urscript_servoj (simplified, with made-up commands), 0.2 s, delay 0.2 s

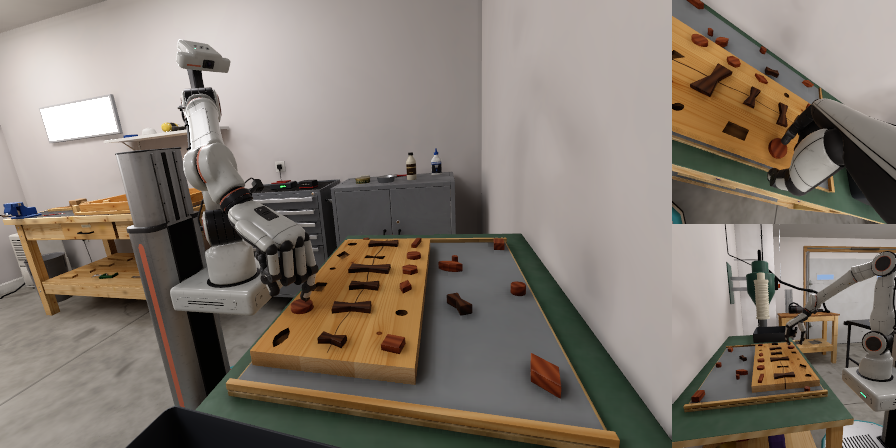R joints 53 -7 125 26 47 -81, 418 -305 79, -1 0 -100, 99 -17 -1, 33, tips 22 29 177, 21 104 178, 9 61 105, -14 58 93, -30 55 84. Torso joints 394. Base. Camera 727 -876 369, -31 92 -25, 95 29 -10
servoj([0.9294, -0.1194, 2.1805, 0.4596, 0.8217, -1.4128])
rq_move(194)
set_thumb([0.022, 0.029, 0.177])
set_index([0.021, 0.104, 0.178])
set_middle([0.009, 0.061, 0.105])
set_ring([-0.014, 0.058, 0.093])
set_little([-0.030, 0.055, 0.084])
set_torso([0.394])
set_base([0.000, 0.000, 0.0000])

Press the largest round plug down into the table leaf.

servoj([0.9340, -0.1171, 2.1888, 0.4168, 0.8316, -1.3925])
rq_move(193)
set_thumb([0.022, 0.028, 0.177])
set_ring([-0.014, 0.057, 0.094])
set_little([-0.030, 0.056, 0.084])
